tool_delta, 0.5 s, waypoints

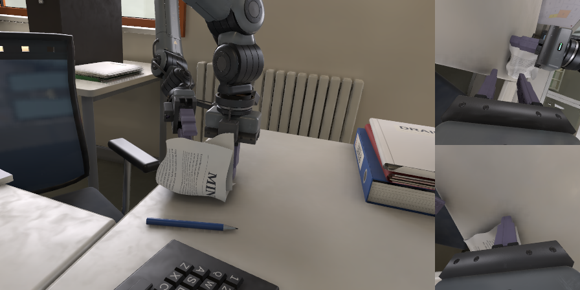R 44 277 574, 2 100 0, 96 -2 -27, 0. L -44 248 657, 22 37 -90, 9 -93 -36, 44. Base. Camera 291, 3 36 93, 100 -7 0

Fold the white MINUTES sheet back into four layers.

R499498503500500500500 L520504507501471511504 B500500500
